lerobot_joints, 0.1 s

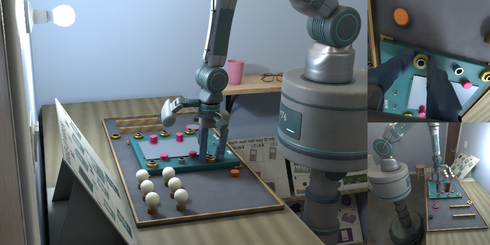R joints -8 49 123 -3 5 105, 468 58 44, 5 0 -100, 100 -6 5, 34. Torso joints 356. Base. Camera 948 1399 663, -28 -90 -34, -96 29 1
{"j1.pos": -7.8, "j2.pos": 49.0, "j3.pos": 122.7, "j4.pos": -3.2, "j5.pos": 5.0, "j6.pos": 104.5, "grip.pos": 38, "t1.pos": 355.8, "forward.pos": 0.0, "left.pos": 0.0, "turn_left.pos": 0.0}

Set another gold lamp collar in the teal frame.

{"j1.pos": -7.7, "j2.pos": 48.9, "j3.pos": 123.1, "j4.pos": -1.8, "j5.pos": 4.3, "j6.pos": 103.1, "grip.pos": 49, "t1.pos": 355.8, "forward.pos": 0.0, "left.pos": 0.0, "turn_left.pos": 0.0}
